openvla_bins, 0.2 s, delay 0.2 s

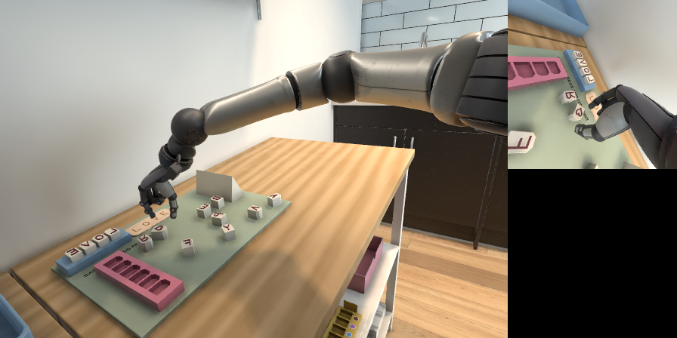R -192 93 606, 11 93 36, -97 2 26, 22, tips 13 15 105, 13 63 105, 5 36 62, -8 34 56. Base. Camera 354, -10 -93 -36

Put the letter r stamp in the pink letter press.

122 134 123 131 154 137 71 128 128 128 128 128 128 128 128 128 128 128 128 128 128 128
